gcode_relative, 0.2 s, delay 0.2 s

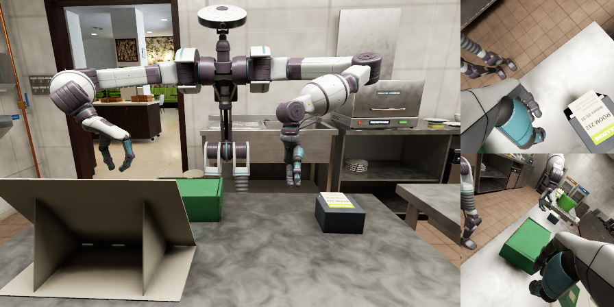R 640 -318 189, 4 -2 -100, -3 100 -2, 20, tips 22 38 153, 30 78 155, 6 79 155. L 569 298 111, 76 -4 -65, 65 -4 76, 23, tips 21 -37 153, 29 -79 155, 6 -80 155. Base. Camera 1434 117 453, -96 -6 -27, -6 100 -1

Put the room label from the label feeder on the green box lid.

T1 G91 G1 X0.0 Y0.0 Z0.0 A0.0 B0.0 C0.0 S20.0
T2 G91 G1 X-2.7 Y38.5 Z-10.1 A0.0 B-6.2 C0.4 S22.4
